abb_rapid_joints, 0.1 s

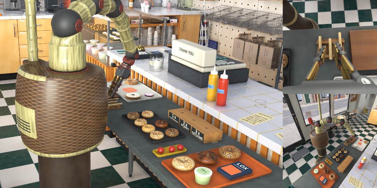R joints -24 71 18 53 21 61 28, 571 334 921, -45 14 -88, 31 95 0, 26. Torso joints 503. Base. Camera -839 -1325 1674, 67 67 -33, 71 -70 4
MoveAbsJ [-23.8,70.6,18.5,53.1,21.0,61.3,27.6], vmax, fine, tool0;
g_MoveTo 26.3;
Set_torso [503.2];
Set_base [0.0,0.0,0.0];

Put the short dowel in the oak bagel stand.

MoveAbsJ [-24.0,72.8,18.6,51.7,21.1,59.6,27.2], vmax, fine, tool0;
Set_base [-0.1,-0.1,0.0];
